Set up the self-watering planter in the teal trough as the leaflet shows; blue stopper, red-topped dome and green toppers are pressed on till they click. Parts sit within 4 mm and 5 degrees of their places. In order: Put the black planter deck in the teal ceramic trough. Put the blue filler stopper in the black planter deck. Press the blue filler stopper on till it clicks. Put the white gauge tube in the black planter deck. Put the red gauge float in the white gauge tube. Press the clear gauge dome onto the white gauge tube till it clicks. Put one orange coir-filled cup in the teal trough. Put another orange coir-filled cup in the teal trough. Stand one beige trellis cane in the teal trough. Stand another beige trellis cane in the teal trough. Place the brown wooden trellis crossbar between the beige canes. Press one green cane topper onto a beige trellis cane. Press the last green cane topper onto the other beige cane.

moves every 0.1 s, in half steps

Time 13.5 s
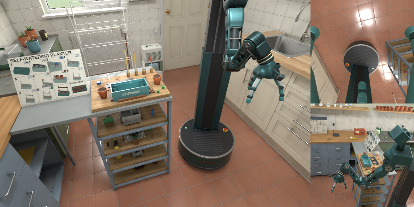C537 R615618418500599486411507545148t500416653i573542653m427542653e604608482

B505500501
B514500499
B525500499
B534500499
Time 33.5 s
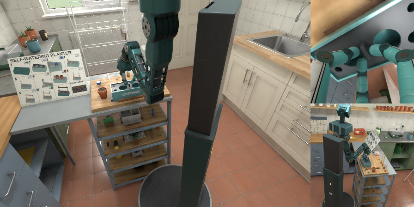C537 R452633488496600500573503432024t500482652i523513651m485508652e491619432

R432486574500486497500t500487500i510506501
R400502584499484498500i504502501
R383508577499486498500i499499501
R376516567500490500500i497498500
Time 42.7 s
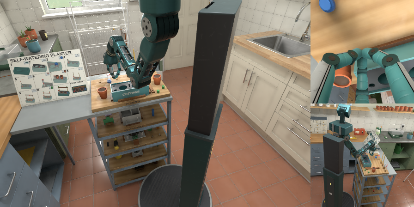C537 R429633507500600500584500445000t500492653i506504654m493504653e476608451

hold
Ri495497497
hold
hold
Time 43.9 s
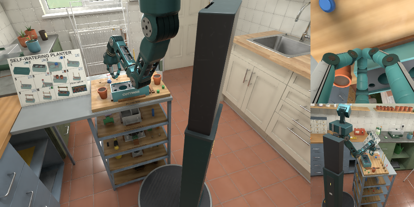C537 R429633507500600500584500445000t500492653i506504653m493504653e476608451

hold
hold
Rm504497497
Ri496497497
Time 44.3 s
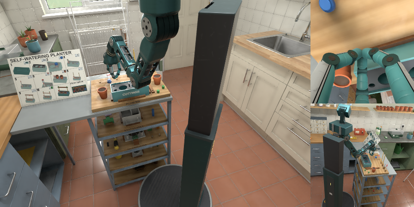C537 R429633507500600500584500445000t500492653i506504653m493504653e476608451

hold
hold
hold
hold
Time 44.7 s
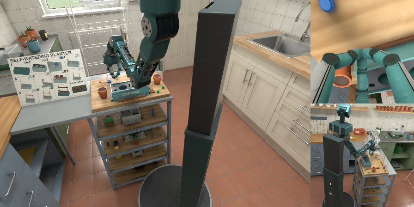C537 R429633507500600500584500445000t500492652i507504653m493504653e476608451

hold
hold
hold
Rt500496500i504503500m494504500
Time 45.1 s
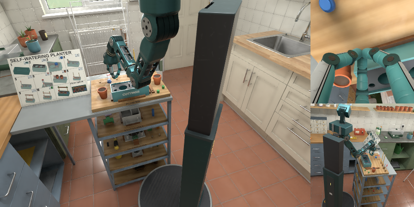C537 R429633507500600500584500445000t500492652i507504653m493504653e476608451

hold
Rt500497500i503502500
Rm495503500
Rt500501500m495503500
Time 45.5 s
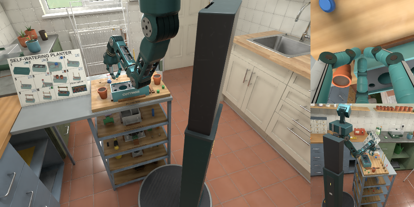C537 R429633507500600500584500445009t500488652i510506653m487508653e476608451

Ri499500500m495503500
Rm495503499
Rm495503500
Rm494503500
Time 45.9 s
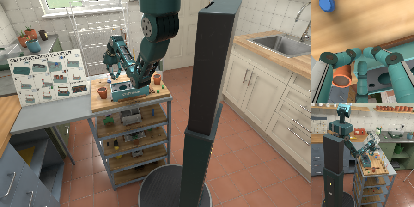C537 R429633507500600500584500445013t500489652i510506653m481511652e476608451

Rm493504501
Rm493504501
Rm493504501
Rm493504501
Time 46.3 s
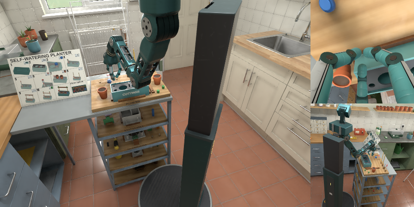C537 R429633507500600500584500445018t500489652i509505653m473515653e476608451

R497500502500494500500i499500500m493504500
R490500507500482500500m493504500
R481500515500466500500m493504500
R473504524502452499500m493504500
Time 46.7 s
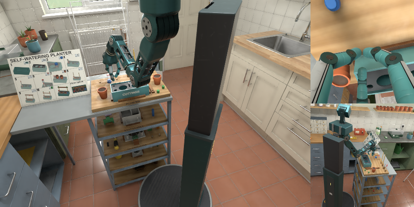C537 R427633509500600500590500456024t500489652i509505653m465520653e475607453

R466508531503442500500m493504500
R464512532504436499500m493504499
R464514532506436498500m494504499
R464516532508436497500
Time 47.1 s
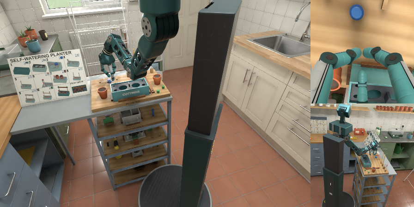C537 R420636515501600503600499497030t500489652i509505653m457525653e471600461

R464516532511438495500
R464516532516438491500
R465516530522440487500
R465516527529444485500
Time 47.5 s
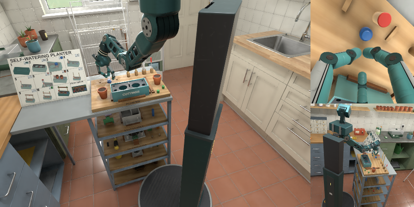C537 R413639522504599514591490539032t500489652i509505653m455526652e464590467

R470516523533450481500
R473516521540458477500
R479516515542466476500
R484518509537476479500
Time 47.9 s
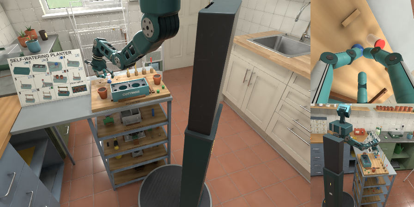C537 R407642527510591541572465559032t500489652i509505653m455526652e457588464

R491526504527486486500
R496538501515496494500
R500544500
R500534500
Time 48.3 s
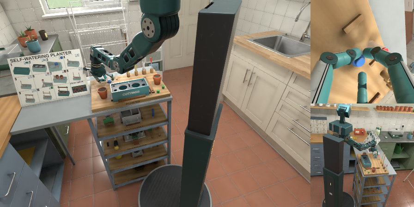C537 R406649528513584553566453558032t500489652i509505653m455526652e456591460

R500520500
R500508500
hold
hold
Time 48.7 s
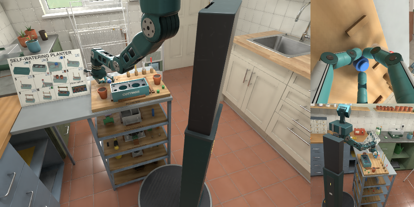C537 R406652528513584553566453558031t500490652i509505653m455526652e456591460

Rt500499501
hold
Rt500499502
R503502500
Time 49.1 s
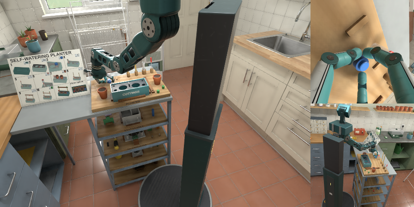C537 R406652528513584553566453558031t500490653i509505653m455526652e456591460

R504506502t500498501
hold
Rt500496500
Rt500494501
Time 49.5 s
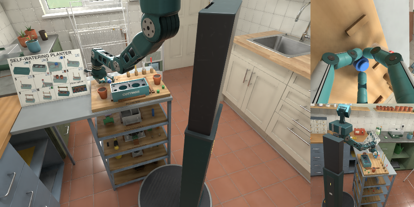C537 R406652528513584553566453558031t500491652i509505653m455526652e456591460

R503504500t500493501
Rt500493502
Rt500493503
Rt500494502m508495500
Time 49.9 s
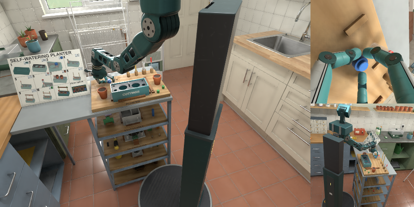C537 R407652529513584553567453558032t500489651i509505653m455526652e457591460

Rt500496501m504498502
Rt500501502m504498502
Rt500505501m504498502
Rt500505501m504498502
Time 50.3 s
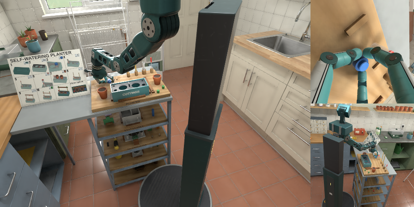C537 R407652528513584553566453558027t500491652i509505653m460523654e457591460

Rt500503502m504498502
Rt500499502m504498502
Rt500496501m504498502
Rt500495499m504498501
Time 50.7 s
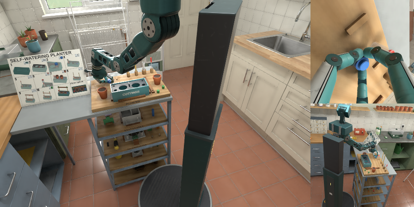C537 R407652528513584553566453558024t500493653i509505653m463521657e456591460

Rt500495499m504498501
Rt500495499m504498501
Rt500495499m504497501
Rt500496500m505497501
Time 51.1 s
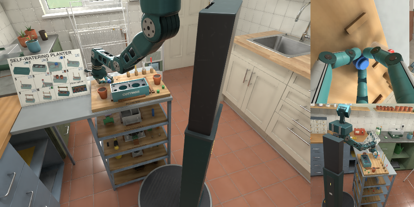C537 R407652528514584553566452558026t500488651i509505653m464521658e456591460

R500502503498500501500t500499501
R503490498492506503500t500504501m505497500
R508482494485516506500t500506500
R518482487474530511500t500506500
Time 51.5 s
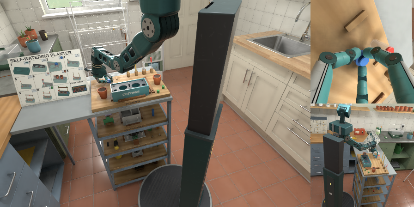C537 R408650527515587548570457557021t500490652i509505653m469518658e457590461

R528488480466538514500t500501500m502499500
R532492475464542518500t500499501
R533494477463544521500t500497500m504498500
R531498478464542525500t500497500
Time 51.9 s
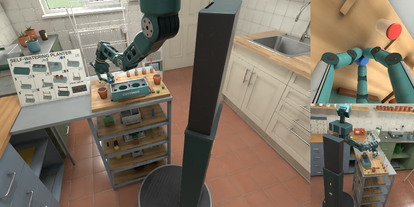C537 R414648522514597521588478542021t500490653i509505653m469518659e462590465

R527500483463538528500t500497500m504498500
R525500487464534532500m504498500
R524500493465530537500t500502499
R521502495467528540500t500505499m504498500
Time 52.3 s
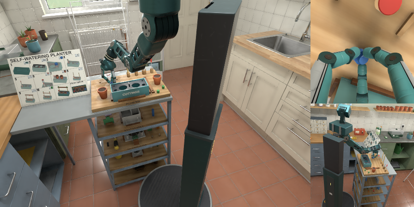C537 R418648519493600494598508520021t500487653i509505653m471516659e471594468

R519504496467528543500t500507499i500500499
R518504497468526545500t500508499m504497500
R518506495471524545500i499500498
R517508493473524546500t500505498i500500499
